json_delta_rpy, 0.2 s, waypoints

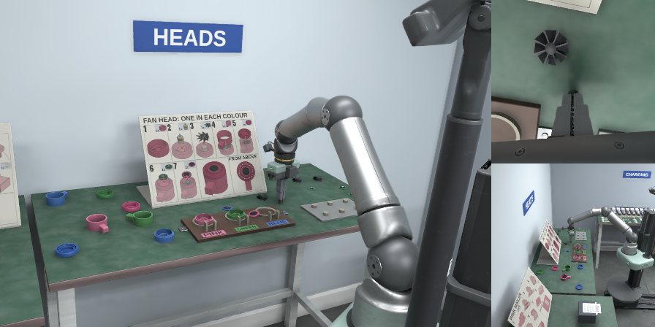R 553 -348 31, 0 0 -100, -18 -98 0, 1. Base. Camera -229 933 644, 56 -76 -32, -79 -61 6

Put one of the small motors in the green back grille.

{"arm": {"position": {"x": 0.0, "y": 0.1, "z": 0.4}, "rotation": {"roll": 0.0, "pitch": -0.3, "yaw": 0.3}, "grip": 0.00}, "base": {"forward": -0.4, "left": 0.2, "turn_left": 0.0}}
